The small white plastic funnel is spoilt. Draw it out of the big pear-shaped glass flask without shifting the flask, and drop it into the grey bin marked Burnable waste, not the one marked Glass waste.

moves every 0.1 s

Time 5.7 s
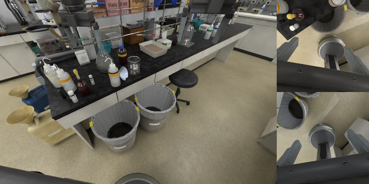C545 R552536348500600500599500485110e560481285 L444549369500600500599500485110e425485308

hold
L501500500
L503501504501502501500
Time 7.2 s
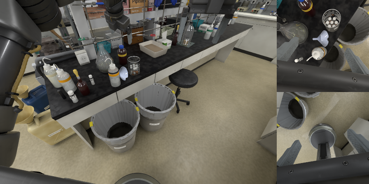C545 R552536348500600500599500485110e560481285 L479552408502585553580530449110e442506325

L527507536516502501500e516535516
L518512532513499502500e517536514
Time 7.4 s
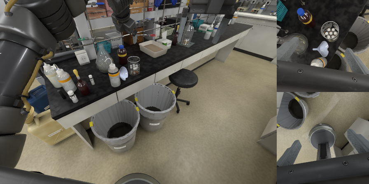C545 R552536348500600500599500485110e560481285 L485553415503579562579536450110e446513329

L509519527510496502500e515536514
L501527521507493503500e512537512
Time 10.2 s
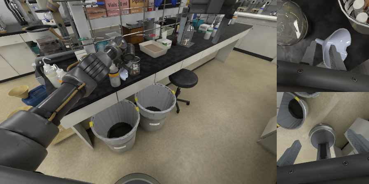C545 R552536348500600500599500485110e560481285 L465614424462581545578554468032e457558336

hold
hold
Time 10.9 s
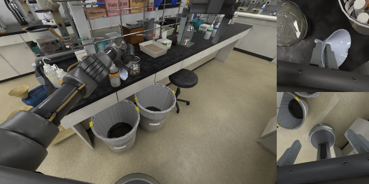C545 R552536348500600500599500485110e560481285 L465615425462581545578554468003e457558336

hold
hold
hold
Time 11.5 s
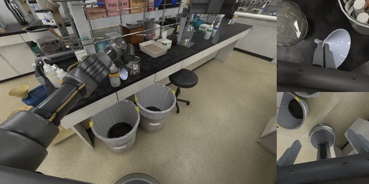C545 R552536348500600500599500485110e560481285 L465614425462581545578554468001e457558336

L503473496
L504466494
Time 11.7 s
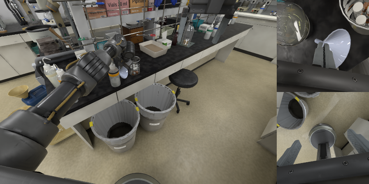C545 R552536348500600500599500485110e560481285 L466609424462581545578554468001e457555336

L508457492
L513453488501501499500
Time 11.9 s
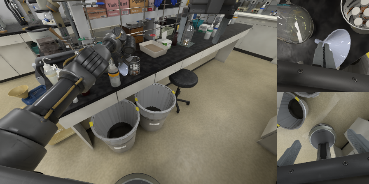C545 R552536348500600500599500485110e560481285 L467601423462581545578554468001e457550336

L526459482503503497500
L537472477504505496500
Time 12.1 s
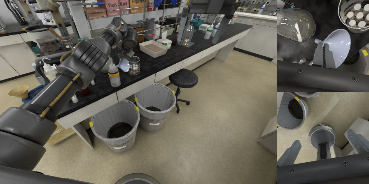C545 R552536348500600500599500485110e560481285 L472591419465581548578553467001e458545335

L537487479504505496500e506516500
L531496485503504497500e506540501
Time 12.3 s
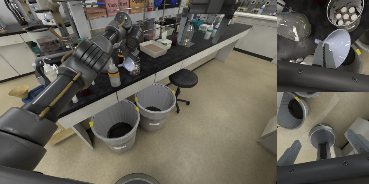C545 R552536348500600500599500485110e560481285 L480588415469580552578552466001e459547335

R500500500 L522501489502502497500e509549498
L518502489503501498500e514544494
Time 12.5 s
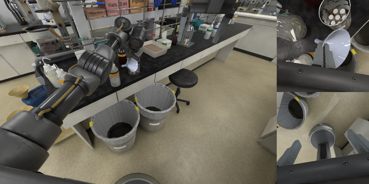C545 R552536348500600500599500485110e560481285 L485588412472580553579551465001e461557335

L523504487504502498500e517540491
L536510483505504496500e520543487
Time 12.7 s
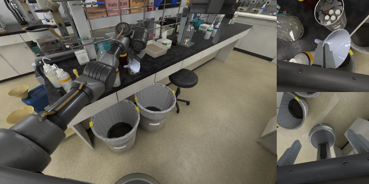C545 R552536348500600500599500485110e560481285 L490588410474579556579550465001e465565333

L545519483506505495500e515544486
L547530487507506494500e503540489
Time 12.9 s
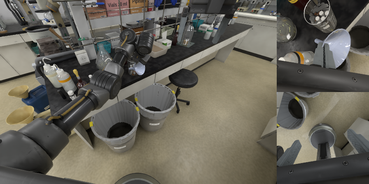C545 R552536348500600500599500485110e560481285 L499592406479577560580549465001e468574330

L543538494507507494500e490529496
L537544500507508493500
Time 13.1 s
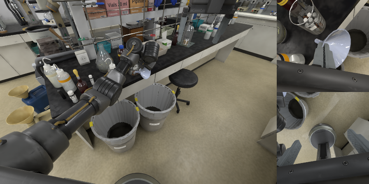C545 R552536348500600500599500485110e560481285 L508599405485575565580548464001e467580329

L532548505507508493500
L529551508507507493500
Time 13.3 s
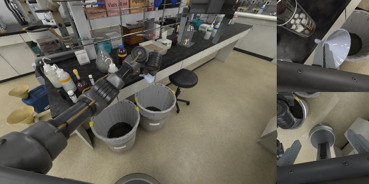C545 R552536348500600500599500485110e560481285 L515609405492572569580546462001e463583329

L526551510507507493500
L524552511507507493500
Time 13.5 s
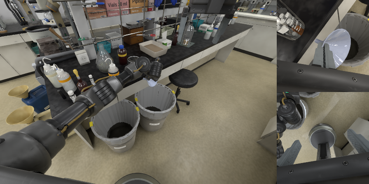C545 R552536348500600500599500485110e560481285 L521619407498569573580544460001e460585330

L522552512507508493500
L522552512507508494500
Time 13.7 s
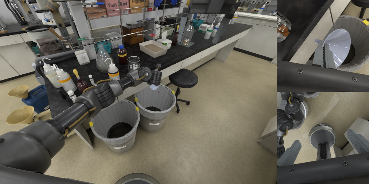C545 R552536348500600500599500485110e560481285 L526630410505565576580542458001e459587329

L521550512507507494500
L520546511506505495500
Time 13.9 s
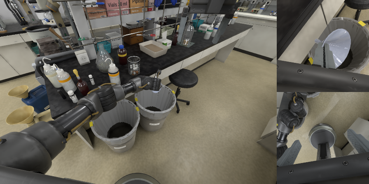C545 R552536348500600500599500485110e560481285 L531641412511562578580541456001e463590327

L516538510504503496500
L511529507503502498500
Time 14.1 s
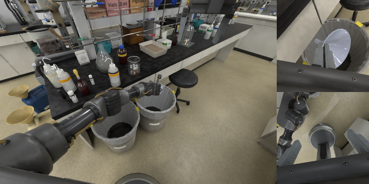C545 R552536348500600500599500485110e560481285 L534649414515559579580540455001e470592323

L506518505
L502508503
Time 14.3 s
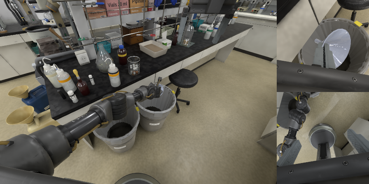C545 R552536348500600500599500485110e560481285 L536654415516558580580540455001e477593319

hold
L498500501
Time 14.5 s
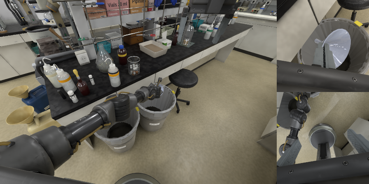C545 R552536348500600500599500485110e560481285 L536654415516558580580540455001e479593318

hold
hold
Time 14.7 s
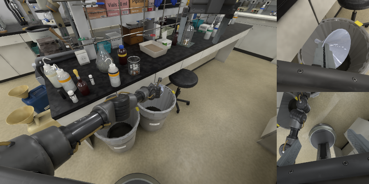C545 R552536348500600500599500485110e560481285 L536654415516558580580540455001e479593318

hold
L500499500500500500540
L500499500500500500540
L499500500500500500540
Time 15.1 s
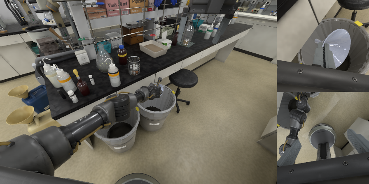C545 R552536348500600500599500485110e560481285 L536654415516558580580540455004e479592318

L499500500500500500540
L500500500500500500540
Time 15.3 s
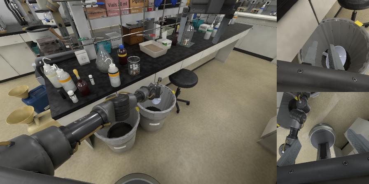C545 R552536348500600500599500485110e560481285 L536654415516558580580540455033e479593318

L500500500500500500540
L500500500500500500532
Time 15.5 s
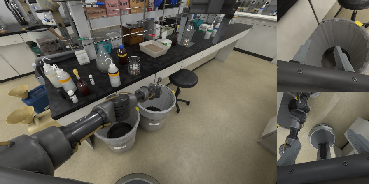C545 R552536348500600500599500485110e560481285 L536654415516558580580540455062e479592318

hold
hold
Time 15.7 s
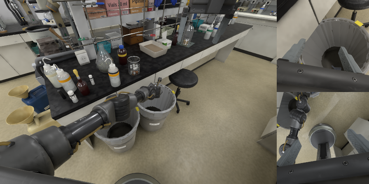C545 R552536348500600500599500485110e560481285 L536654415516558580580540455079e479592318

hold
hold
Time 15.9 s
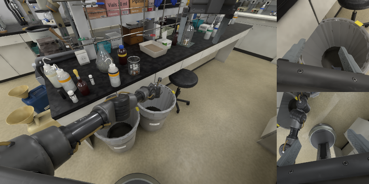C545 R552536348500600500599500485110e560481285 L536654415516558580580540455079e479592318

hold
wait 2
L499498498
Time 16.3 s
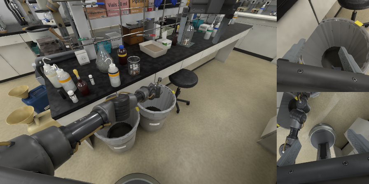C545 R552536348500600500599500485110e560481285 L536654415516558580580540455079e479592318

L497493495
L494487491
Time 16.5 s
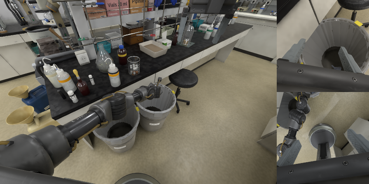C545 R552536348500600500599500485110e560481285 L535653414516558580580540455079e474593320

L490480487e458499518
L487474483e455497517
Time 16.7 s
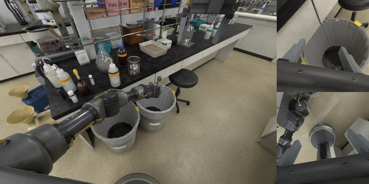C545 R552536348500600500599500485110e560481285 L533648411516558580580540455079e466594324

L485469479e456497514
L485467478
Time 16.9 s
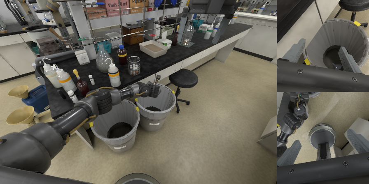C545 R552536348500600500599500485110e560481285 L530642406516558580580540455079e457593327

L486469480
L488475483
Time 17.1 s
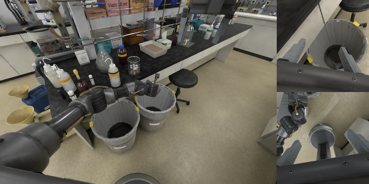C545 R552536348500600500599500485110e560481285 L527636402516558580580540455079e450593328

L492481488
L495488493
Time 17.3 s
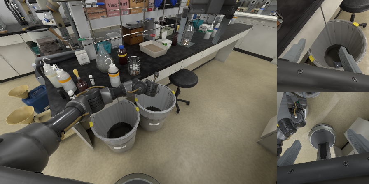C545 R552536348500600500599500485110e560481285 L526632400516558580580540455079e446594328

L498494497
L499499499
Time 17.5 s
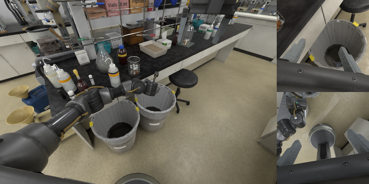C545 R552536348500600500599500485110e560481285 L525631399516558580580540455079e445594328

hold
hold
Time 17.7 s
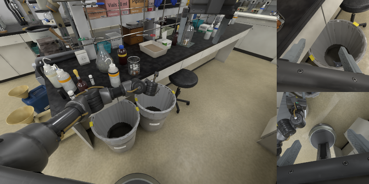C545 R552536348500600500599500485110e560481285 L525632399516558580580540455079e445594328

hold
hold
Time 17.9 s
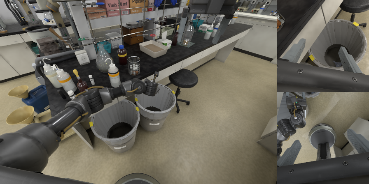C545 R552536348500600500599500485110e560481285 L525632399516558580580540455079e445594328

hold
hold
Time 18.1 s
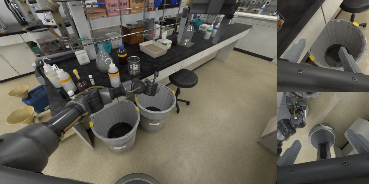C545 R552536348500600500599500485110e560481285 L525632399516558580580540455079e445594328

done
